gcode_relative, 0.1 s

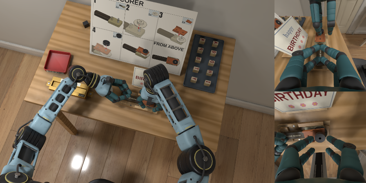R 535 -17 867, -13 0 -99, 2 -100 0, 31, tips 18 -24 131, 19 24 131, -19 23 131, -19 -23 131. L 541 91 855, 9 -88 -47, -100 -10 -1, 0, tips 19 6 130, 19 -8 130, -19 -6 130, -19 7 130. Base. Camera 177 -91 1964, 33 12 -94, 35 -94 0

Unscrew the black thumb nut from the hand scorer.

T1 G91 G1 X2.3 Y3.1 Z-0.1 A0.0 B0.0 C-12.4 S31.2
